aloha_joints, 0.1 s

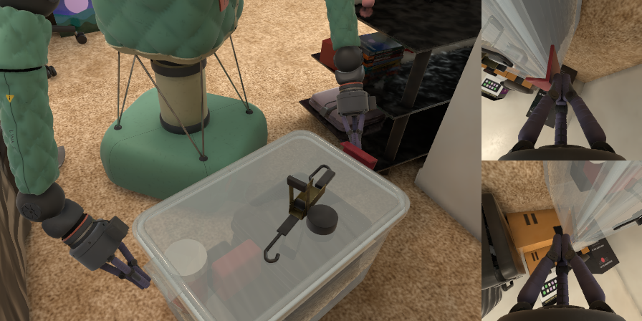R joints 86 81 3 58 -106 -44 26, 247 -669 326, 69 2 -72, -1 100 2, 2. L joints 3 93 33 33 -97 -21 95, 581 -107 325, 31 -62 -72, 11 78 -62, 2. Torso joints 34. Camera 564 -997 1014, -25 70 -67, 94 34 0
[0.051, 1.630, 0.574, 0.569, -1.701, -0.367, 1.655, 0.02, 1.494, 1.419, 0.058, 1.016, -1.844, -0.774, 0.460, 0.02, 0.034]

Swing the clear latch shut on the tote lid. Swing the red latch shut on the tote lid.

[0.021, 1.611, 0.606, 0.567, -1.660, -0.359, 1.641, 0.00, 1.479, 1.384, 0.082, 1.062, -1.807, -0.766, 0.425, 0.00, 0.034]
